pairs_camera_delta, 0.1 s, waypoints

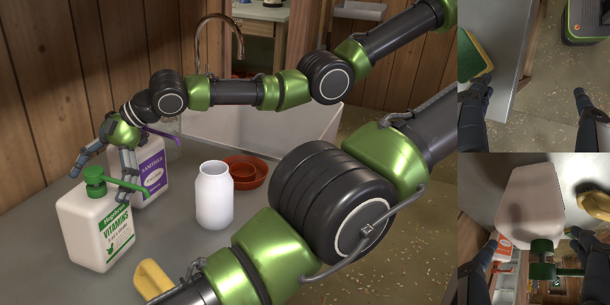R -267 64 805, -37 93 -4, 87 34 -37, 117, tips 0 -68 146, 12 66 147, -12 66 147. L -110 392 497, 2 64 77, 94 26 -24, 126, tips 0 75 145, 12 -74 147, -12 -74 147. Camera 1505, 1 -86 -51

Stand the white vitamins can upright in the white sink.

R: position x=-8 y=+25 z=+3 rotation rx=+0.0 ry=+0.0 rz=+0.2 grip=-8 thumb thumb_x=+0 thumb_y=+3 thumb_z=+0 index index_x=+0 index_y=-4 index_z=+0 middle middle_x=+0 middle_y=-4 middle_z=+0 | L: position x=+0 y=+0 z=-1 rotation rx=-0.6 ry=+0.2 rz=+0.2
